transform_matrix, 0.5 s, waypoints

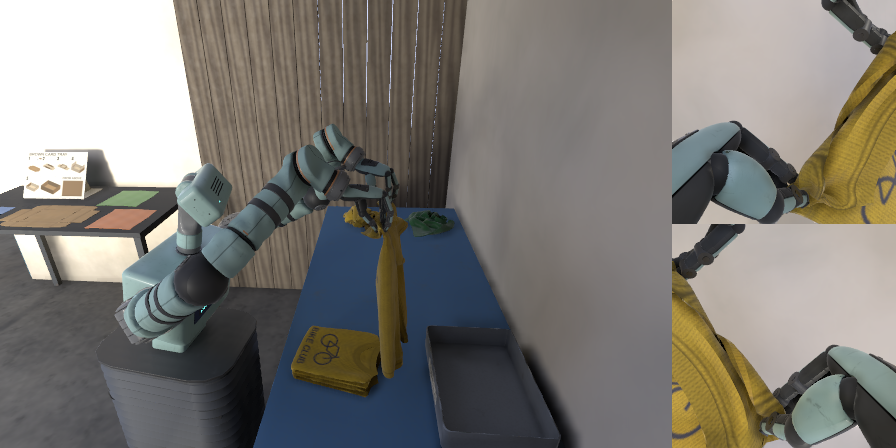R 620 -86 502, 37 0 -93, 91 18 37, 2, tips 12 27 105, 18 40 105, 2 42 106. L 619 70 502, 38 0 -93, -91 19 -37, 0, tips 14 -28 104, 18 -41 105, 3 -41 105. Base. Camera 692 -826 848, -21 88 -42, 98 22 -2
right matrix: -0.172 0.911 0.375 0.620 0.983 0.184 0.004 -0.086 -0.066 0.369 -0.927 0.502; gripper: 0.002; thumb: 0.012 0.027 0.105; index: 0.018 0.040 0.105; middle: 0.002 0.042 0.106
left matrix: -0.175 -0.909 0.378 0.619 -0.982 0.190 0.005 0.070 -0.076 -0.370 -0.926 0.502; gripper: 0.000; thumb: 0.014 -0.028 0.104; index: 0.018 -0.041 0.105; middle: 0.003 -0.041 0.105
base: 0.000 0.000 0.000

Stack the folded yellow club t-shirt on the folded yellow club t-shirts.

right matrix: -0.172 0.911 0.376 0.620 0.983 0.184 0.004 -0.086 -0.065 0.370 -0.927 0.502; gripper: 0.000; thumb: 0.018 0.064 0.084; index: 0.014 0.015 0.089; middle: 0.005 0.027 0.097
left matrix: -0.175 -0.909 0.378 0.619 -0.982 0.191 0.005 0.070 -0.077 -0.370 -0.926 0.503; thumb: 0.018 -0.065 0.084; index: 0.014 -0.015 0.089; middle: 0.004 -0.029 0.098
